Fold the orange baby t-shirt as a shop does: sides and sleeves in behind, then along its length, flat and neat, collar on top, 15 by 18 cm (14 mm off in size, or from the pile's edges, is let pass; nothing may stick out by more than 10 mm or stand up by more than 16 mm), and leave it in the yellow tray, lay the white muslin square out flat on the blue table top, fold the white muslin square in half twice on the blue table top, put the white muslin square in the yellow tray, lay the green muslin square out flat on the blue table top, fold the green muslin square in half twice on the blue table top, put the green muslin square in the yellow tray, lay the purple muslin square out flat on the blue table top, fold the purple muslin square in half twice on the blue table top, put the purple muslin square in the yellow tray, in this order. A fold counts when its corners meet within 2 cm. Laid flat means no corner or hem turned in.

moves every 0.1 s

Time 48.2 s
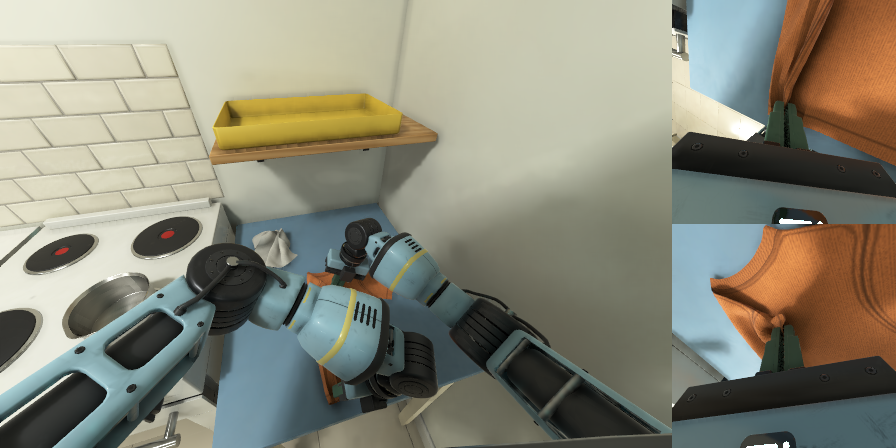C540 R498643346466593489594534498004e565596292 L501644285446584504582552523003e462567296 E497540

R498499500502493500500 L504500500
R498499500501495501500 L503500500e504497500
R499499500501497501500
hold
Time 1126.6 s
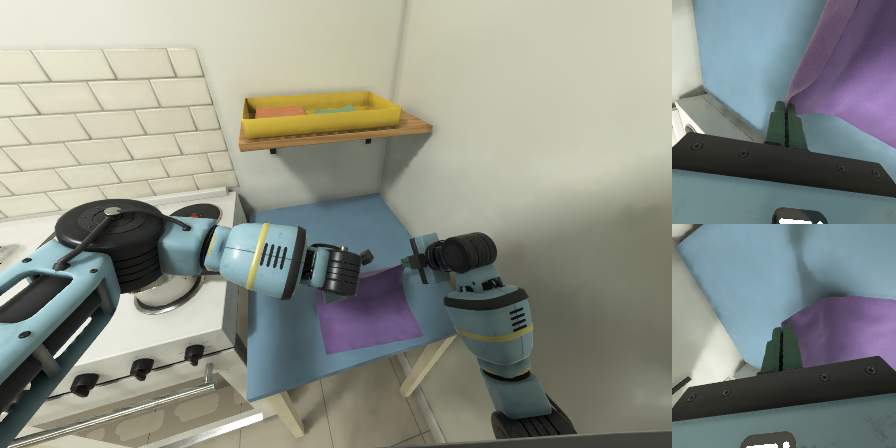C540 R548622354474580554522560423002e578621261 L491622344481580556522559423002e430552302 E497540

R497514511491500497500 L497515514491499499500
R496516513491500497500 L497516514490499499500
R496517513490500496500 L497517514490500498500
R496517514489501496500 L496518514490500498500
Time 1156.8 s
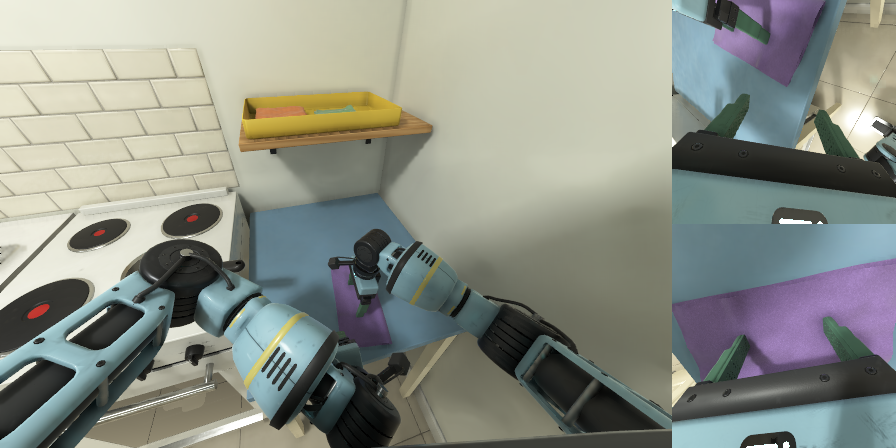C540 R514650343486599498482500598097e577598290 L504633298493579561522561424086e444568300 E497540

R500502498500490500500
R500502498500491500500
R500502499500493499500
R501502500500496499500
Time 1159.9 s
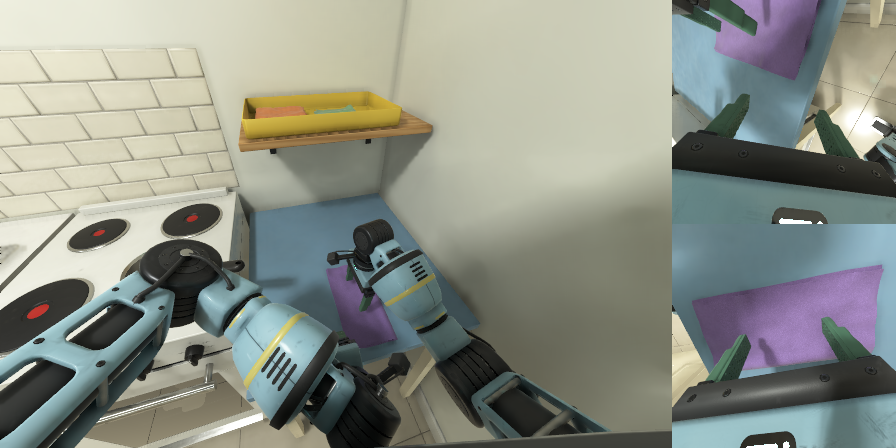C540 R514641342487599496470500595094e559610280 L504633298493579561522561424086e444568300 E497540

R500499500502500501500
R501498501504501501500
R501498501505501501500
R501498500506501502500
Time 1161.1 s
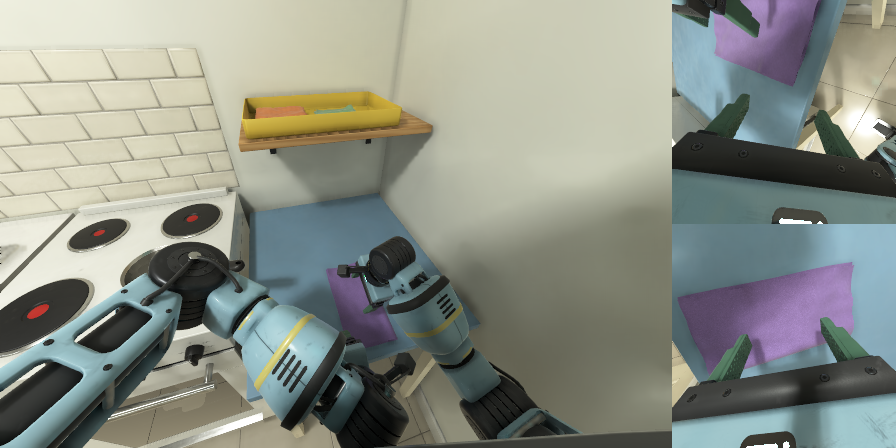C540 R517638340479595524474471592091e569619268 L507634299493578562521562425086e447569299 E497540

R509495489509500503500 L508504504502500500500
R512493486508500502497e514511477 L507505504
R514493483508500502500 L506505503
R515494480508500502500 L505507503501500500500
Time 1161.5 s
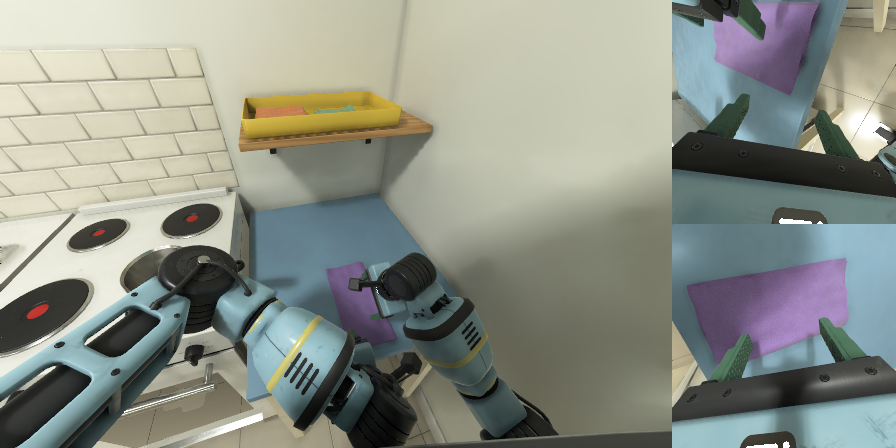C540 R523635334475589537475457587088e575623258 L510636300492577564521564426086e449571298 E497540

R515494478508500502500 L504508503
R516496477507500502500 L503509502
R516499476507500502500 L502509503
R515501474507500502500 L502511503500501500504e504502499
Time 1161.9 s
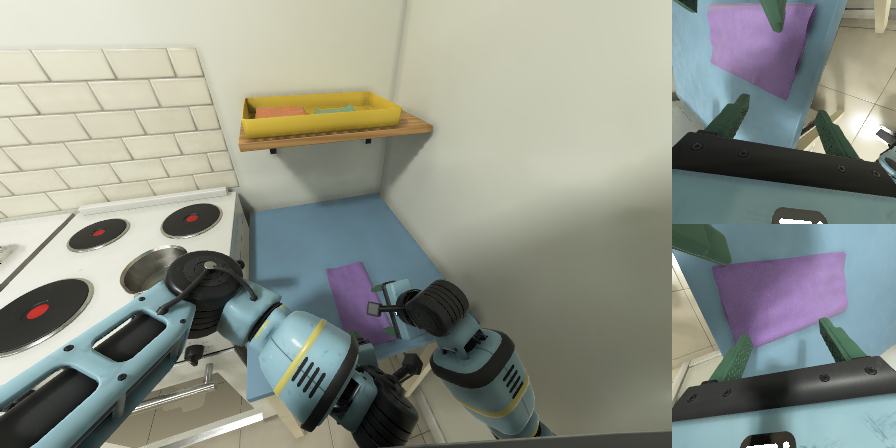C540 R529633325473585546476448582088e585625244 L512639302492576564521564426086e451573298 E497540

R514503474507500502500 L502512503e504502498
R513504475506500502497 L502512503501500500504
R511505480505500502500e514497463 L501513503
R508508484504500501500e510498469 L500514503
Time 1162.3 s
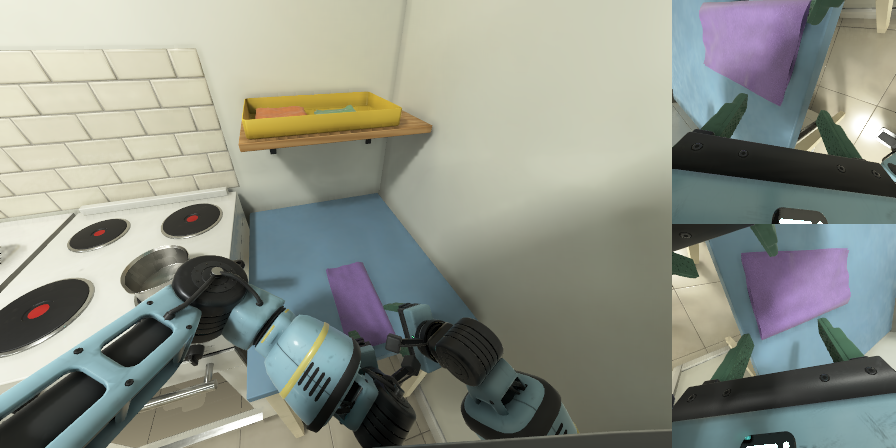C540 R534634314470579554478439577085e593625228 L512645303492576565521565427090e452575297 E497540

R505511490503500501500 L501513503
R503515494502500500500 L500513502
R502520497502500500500 L500512502
R501524497 L500511502501500500500
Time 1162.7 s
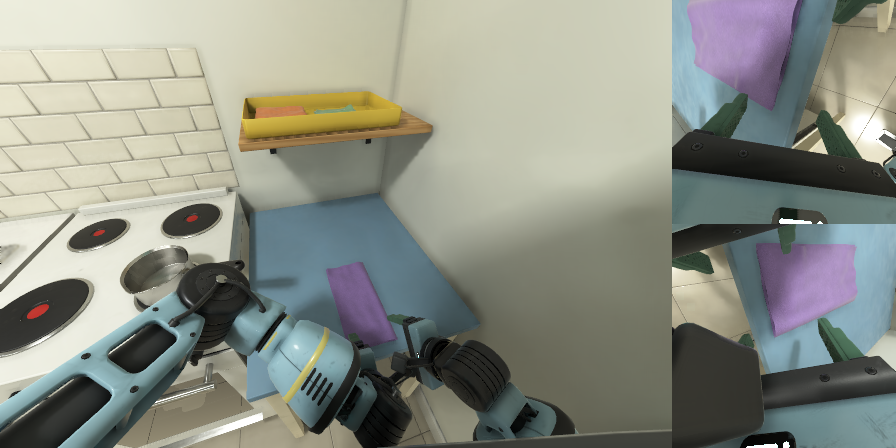C540 R536639310469576557479436574085e595624219 L513650304492575565521565427090e453577295 E497540

R501524497 L500510502
R501523498501500501500 L500509501501500501500
R501520499502500501500 L499509501502500501500
R500518500 L500508501
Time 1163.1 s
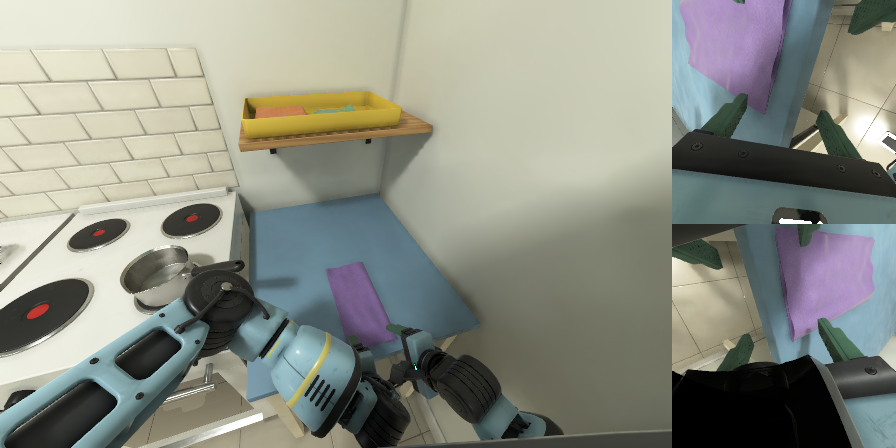C540 R537649309469575558479435573085e597623214 L513654305492574566520566428090e454580294 E497540

R499515501502500500500e495501492 L500507502502500500500
R499513501503500501500 L499506502502500500500e500508496
R500511501503500501500 L499505500e497510496
R500509502503500500500 L499504500501500501500e497510496
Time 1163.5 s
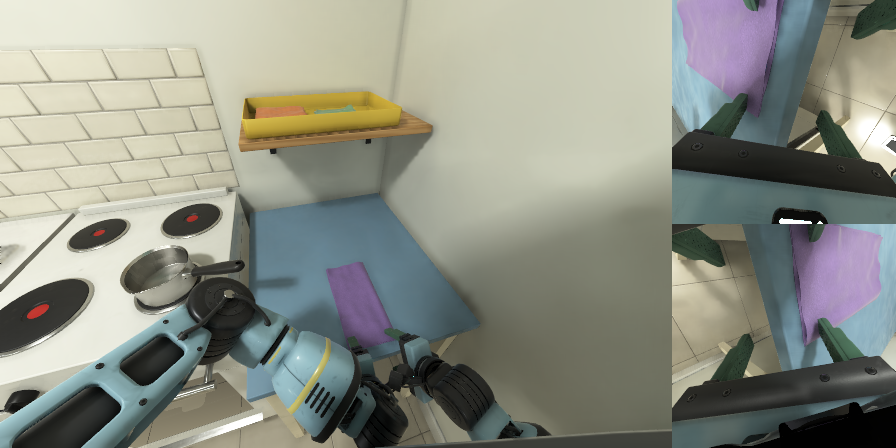C540 R536656310468572561480431570085e595623211 L512657306491572568520569430091e454583293 E497540

L500503501
R500502500
hold
L500502500
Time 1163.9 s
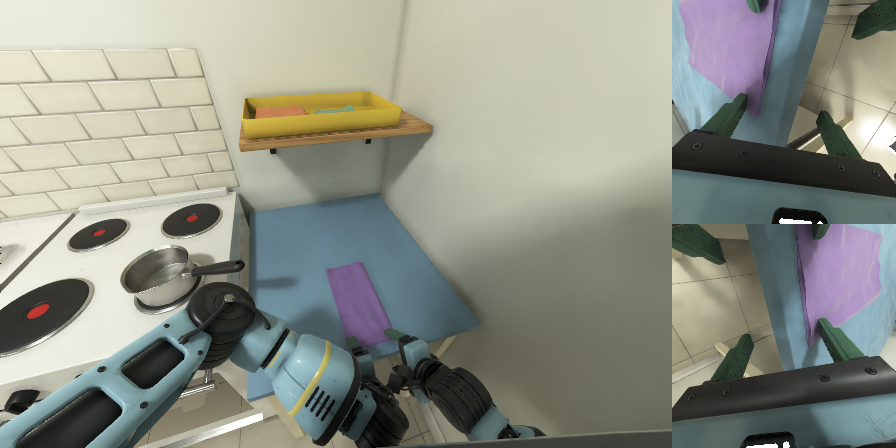C540 R536657311468571563480430569085e595623211 L512658306491571570519570431091e454585292 E497540

R500501500499500500495 L500502500499500499496
R500501500500500501500 L500502499500500500500
R500501499500500501493 L500501498500500500490
R501501498501500500500 L501501497501500500500
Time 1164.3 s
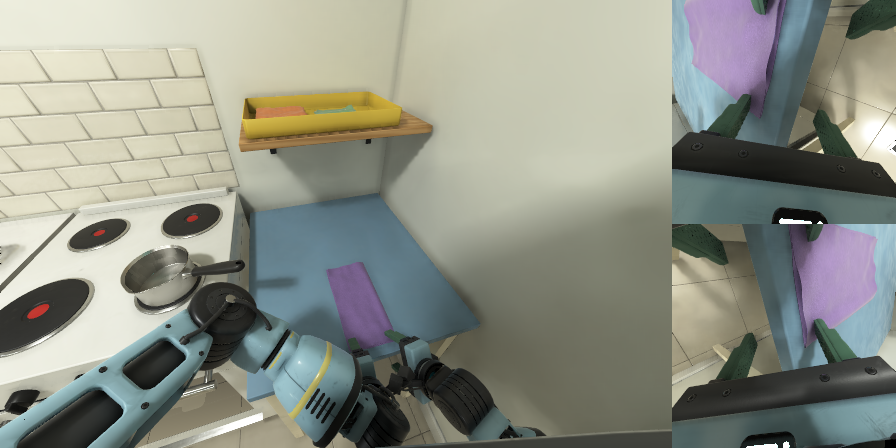C540 R536656311467569564481429567075e595623210 L513657306490570571519571433082e454585292 E497540

R501502496501500500492 L501502496501501500491
R501501496501500500500 L501501496501501500500
R502502496501500500490 L501501495500500501489
R502500496502500501500 L501500495501500501500
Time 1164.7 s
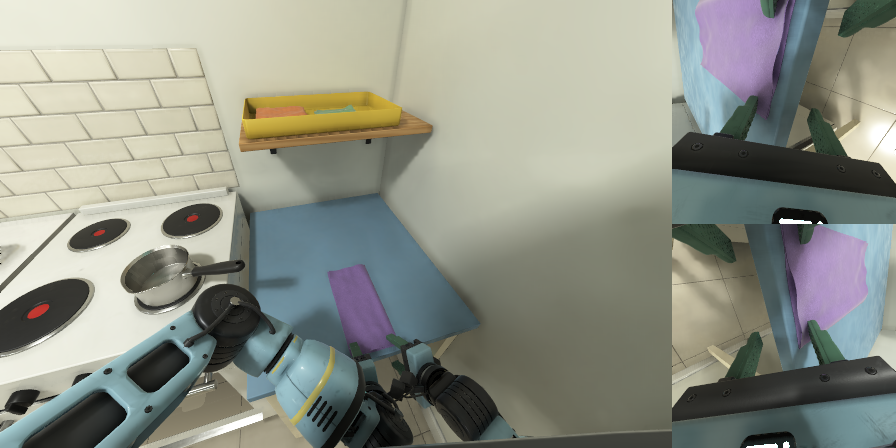C540 R537655310466566567481426564060e596622207 L513656305490567574518574436066e456585292 E497540

R502502495501500501490 L502501494501500500488
R502500495501500500500 L502500494502500500500
R502502495501501500490 L501501493501500501488e501508495
R502500495502501501500 L501500494502500501500
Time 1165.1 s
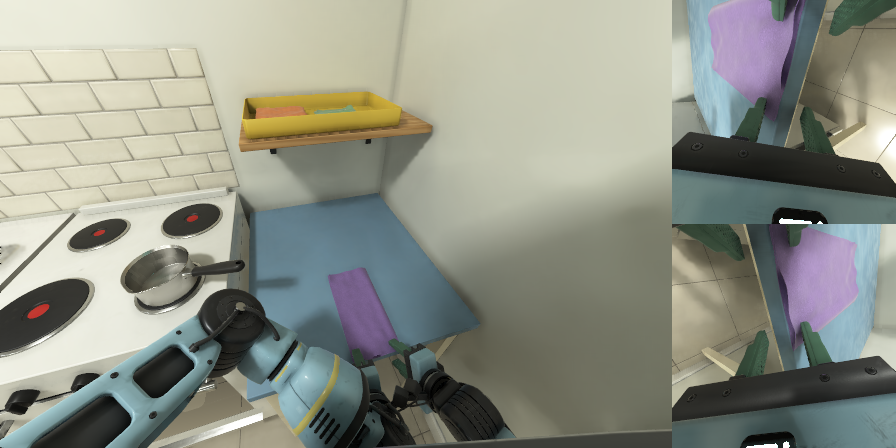C540 R537654308466562571483422560043e596621204 L513654303489562578517578440045e458587290 E497540

R502501495502500501490 L501501493501500500489
R502500495502500500500 L502499495501500500500
R502502495501500500492 L502501494501500501490
R502500496501500501500 L501500495
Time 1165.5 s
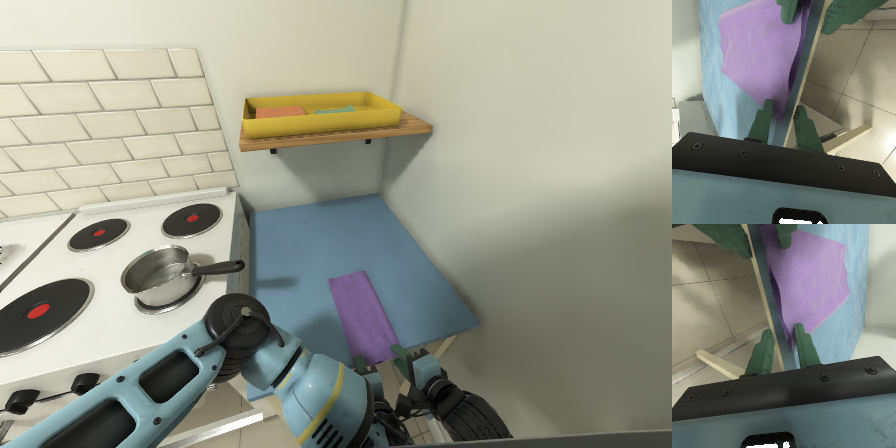C540 R537653306465558573484419556028e597619200 L514653301488558580516581444028e460588289 E497540

R502502496501500500494 L501501495500500500494e498507497
R502501497 L501500497500500500500
R501502498500500500500 L500501497500500500500
R501502499
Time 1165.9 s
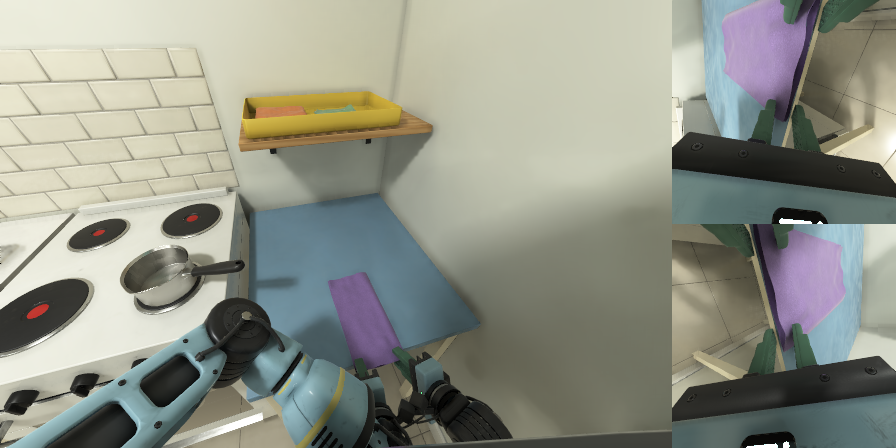C540 R538652305464556575484418554022e597618198 L514652300488557581516582445023e460589288 E497540

R501502499
hold
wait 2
R500501500499500500496 L500501500500500500495
R500500501499500500490 L500500500500500500489
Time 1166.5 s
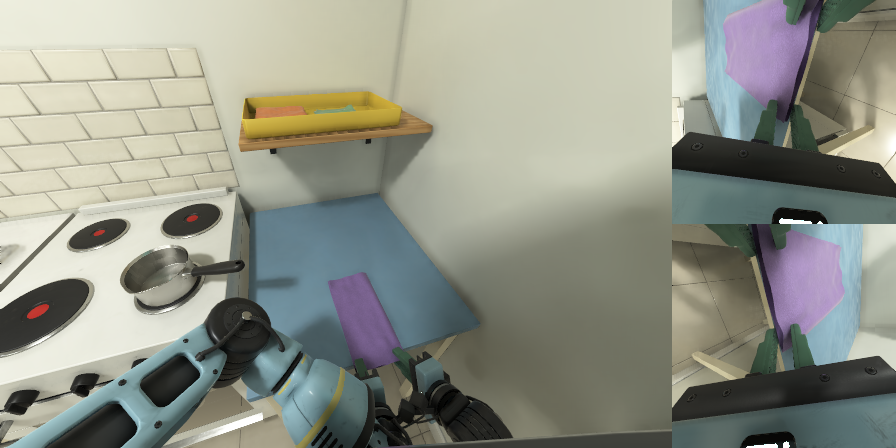C540 R538651306464556575484417554014e597618198 L514652300487556582516583446015e460589288 E497540

R500500501 L500500500
R501501501498500500493 L499501501498500500493
R500500501 L499500501
R501502500 L499501500498500500497
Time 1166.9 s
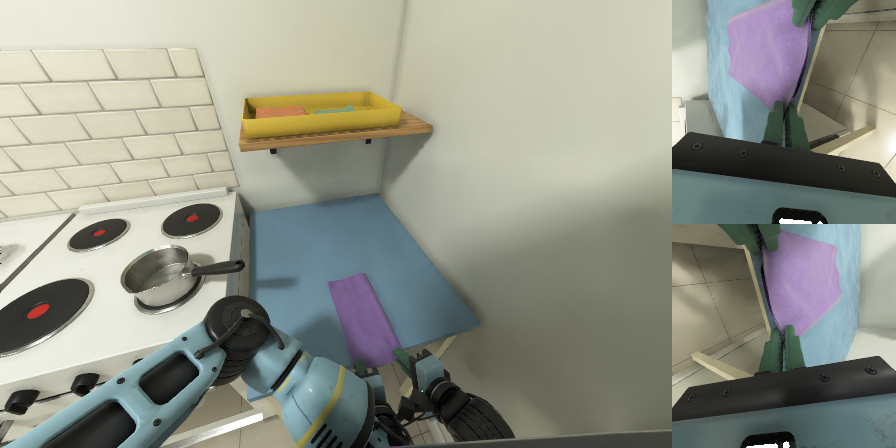C540 R538650306464556575485417554005e598618199 L514650301487556582516583446004e460588288 E497540

R501500500 L499500501
R501499501 L500501500
R500499501 L500501500
R500499501 L500500500
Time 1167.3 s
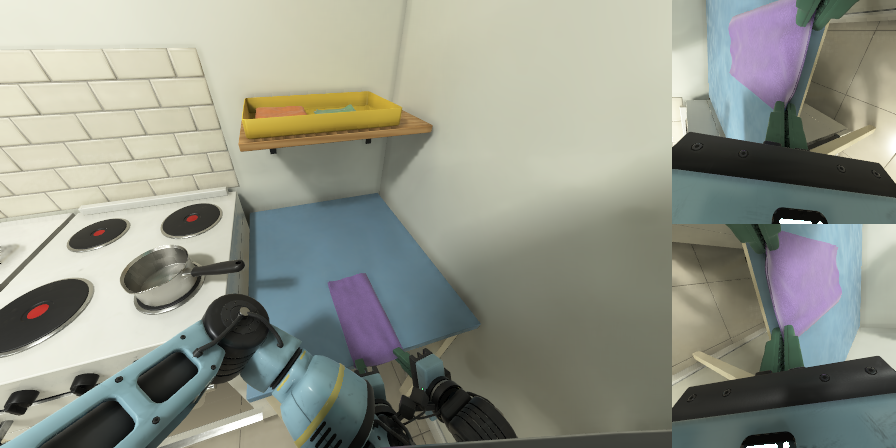C540 R538650306464557574484418555004e598618199 L514649301487557581516582445002e459588289 E497540

R500499501500501500495
L500501500
hold
hold
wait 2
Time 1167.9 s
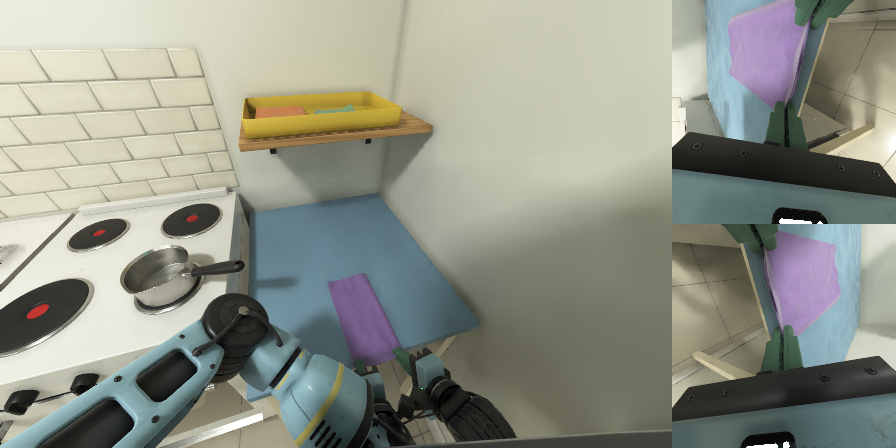C540 R538649306464556575485418555002e597619199 L514649301487557581516582445002e459588289 E497540

R500497501499500499500 L500496501
R500492502498500499500 L500492502498501499500
R499488503498500500500 L499489504497500499500
R498487504498500500500 L498488504497500499500
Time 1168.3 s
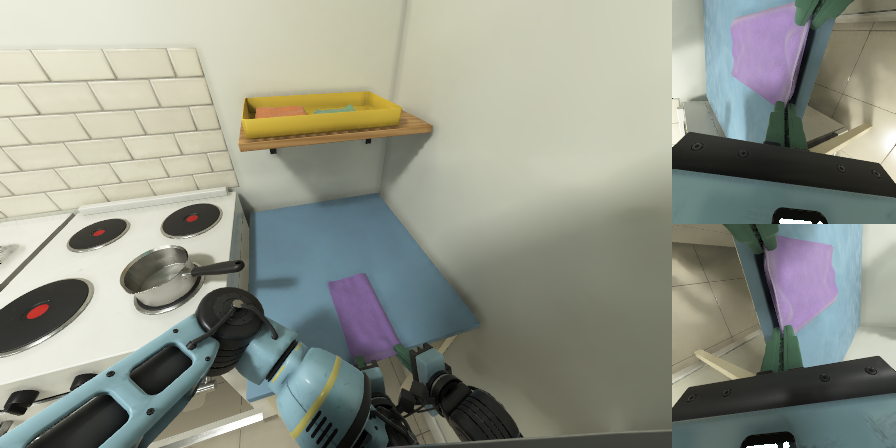C540 R537646307465559573484419557002e598619201 L514646301488560579516580442002e457586290 E497540

R498486505497500499500 L498486505497500499500
R498484507497500499500 L498485507496500499500
R498484508496500499500 L498485508495500499500
R497484510495500499500 L497485510494500498500
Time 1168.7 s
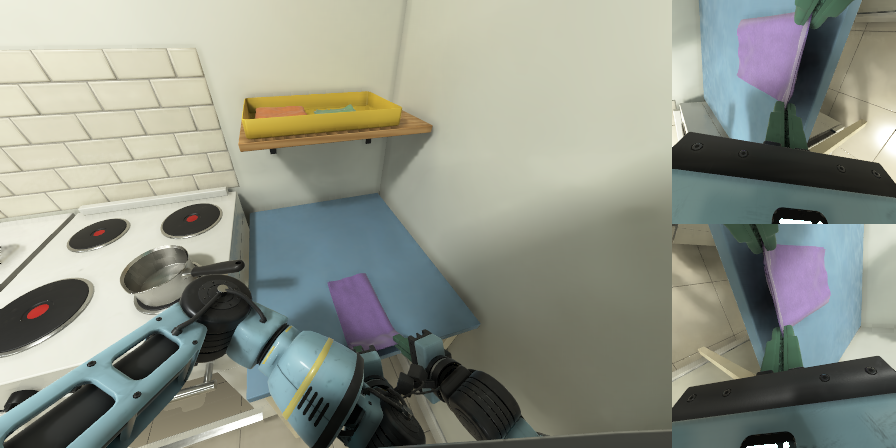C540 R537639310466563570483423561002e598621208 L513639304490565575517576437002e453582294 E497540

R496484512495499499500e493508527 L497484512493500498500
R495484515495500498500e491508531 L496484514492500498500e484483509
R495484518494500498500e490508537 L495485516491499498500
R495485519493500498500 L495485518491500497500
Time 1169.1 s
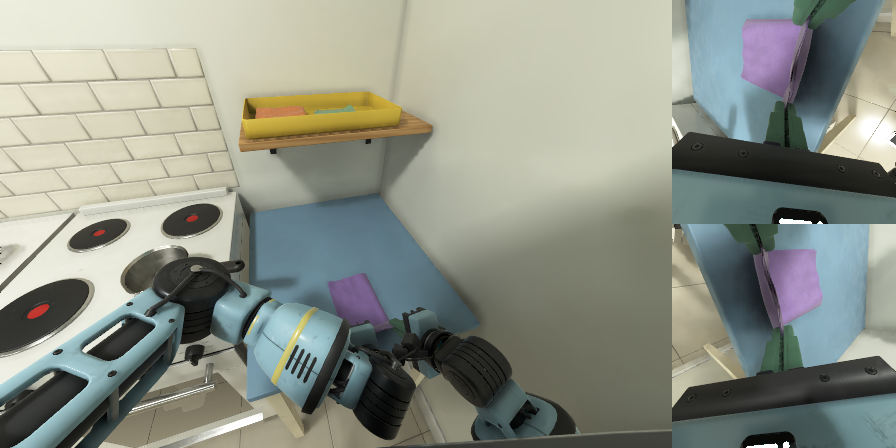C540 R535632317467569564481428567002e594624221 L511632311491574567520567429002e446575297 E497540

R494487520493500498500 L494487520490500497500
R493487522493500498500 L494488521490500497500
R493488523492500498500 L494489522489500497500
R493489524491500498500 L493490524489500497500
